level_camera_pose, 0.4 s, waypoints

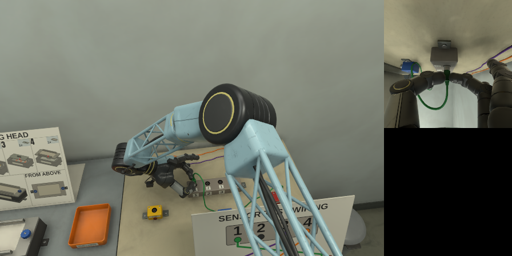R -30 811 550, 76 64 10, -11 -3 99, 7, tips 0 -18 158, 30 95 176, 0 12 161, -30 95 177. Base. Camera 1719, -3 69 72, 100 4 0
R492703388576564510489497599007t500500500i500500500m500500500r500500500 B500500500

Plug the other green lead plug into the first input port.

R492703388576564510489498599008t500499500m500500501
